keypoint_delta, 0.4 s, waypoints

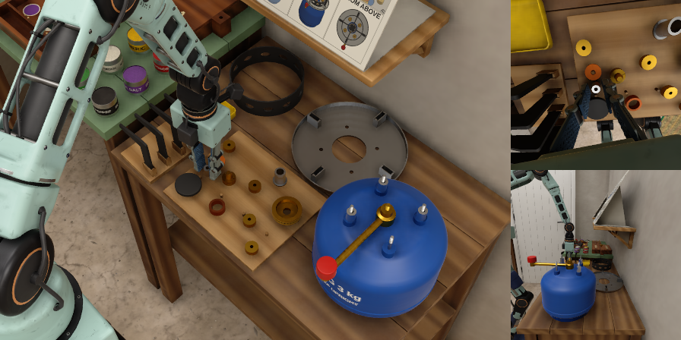R -119 1178 825, 0 100 0, 82 0 -57, 26. Camera 1214, -2 82 57, 100 2 0

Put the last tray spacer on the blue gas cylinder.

R500500500521500485479500515
